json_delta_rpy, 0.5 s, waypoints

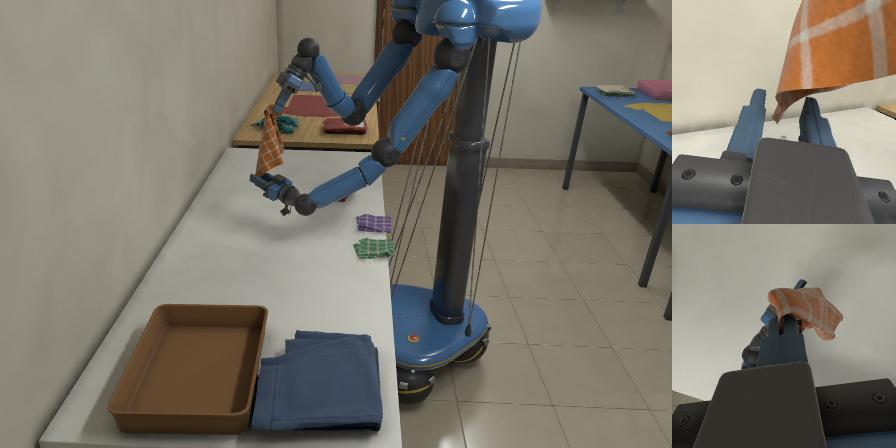R 607 24 425, 52 19 -83, 6 -98 -19, 2. L 683 28 187, 64 -74 21, -75 -66 0, 34. Base. Camera 825 1898 950, -20 -87 -45, -98 21 2

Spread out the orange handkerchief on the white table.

{"right": {"position": {"x": 0.0, "y": -0.1, "z": 0.0}, "grip": 0.04}, "left": {"position": {"x": 0.6, "y": -0.1, "z": 0.7}, "rotation": {"roll": 0.0, "pitch": -0.1, "yaw": 0.0}, "grip": 0.29}, "base": {"forward": 0.1, "left": 0.0, "turn_left": 0.0}}
